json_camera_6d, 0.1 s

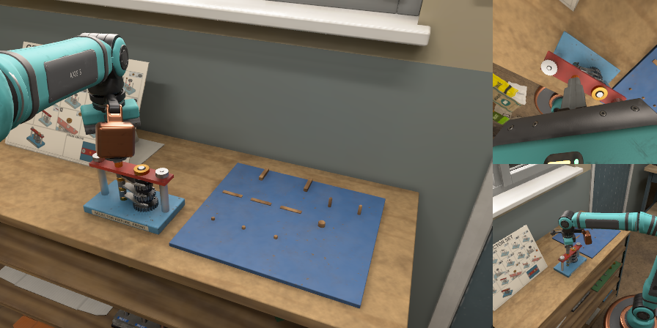R -285 -18 935, -3 85 52, 92 -19 35, 0. Base. Camera 619, 3 -85 -52
{"arm": {"position": [-0.285, -0.018, 0.935], "rotation": [-0.397, -0.490, 0.776, 0.918, -0.185, 0.352], "gripper": 0.000}, "base": [0.000, 0.000, 0.000]}

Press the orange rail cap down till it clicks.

{"arm": {"position": [-0.286, -0.014, 0.938], "rotation": [-0.396, -0.488, 0.778, 0.918, -0.183, 0.353], "gripper": 0.000}, "base": [0.000, 0.000, 0.000]}
